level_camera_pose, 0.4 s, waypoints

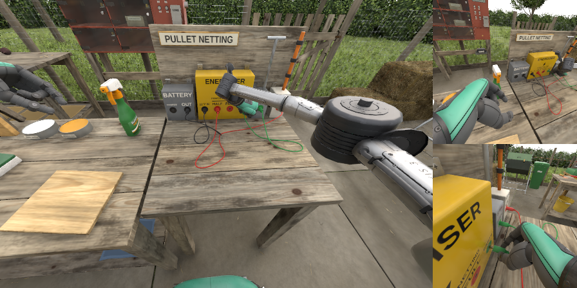R 134 353 575, -3 86 51, 100 1 4, 2, tips 16 35 124, 16 59 126, 7 46 62, -10 44 55, -22 42 50. L -370 172 298, 64 77 4, 5 1 -100, 11, tips 15 -28 125, 15 -66 125, 6 -43 74, -10 -40 66, -21 -39 60. Base. Head -5 32. Camera 420, 1 70 71, 100 -2 0
R533588394497586551600501504002t500500500i500500500m500500500r500500500l500500500 L408543324564577504505501400011t500500500i500500500m500500500r500500500l500500500 B500500500 E500500

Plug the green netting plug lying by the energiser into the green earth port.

R534588394497586551600501504001t500499500i499501500l500500499 Lt501501500
